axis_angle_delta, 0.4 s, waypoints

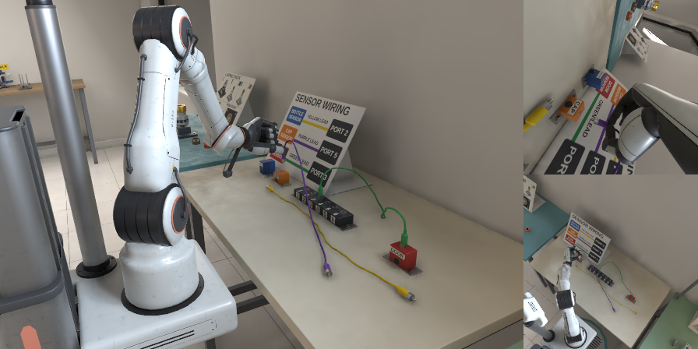R 587 427 117, 92 -20 -33, 21 98 0, 0, tips 24 54 154, 26 75 157, 9 62 99, -14 58 89, -30 57 80. Base. Camera -37 -744 529, 38 85 -35, 90 -43 -4

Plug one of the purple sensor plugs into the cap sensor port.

position: -0.6 0.1 -1.4; rotation: 0.58 0.76 -0.30 0.1; thumb: 0.0 0.3 -0.1; index: 0.0 -0.4 -0.2; middle: 0.0 0.0 0.0; ring: 0.0 0.0 0.0; little: 0.0 0.0 0.0
base: 0.0 0.0 0.0
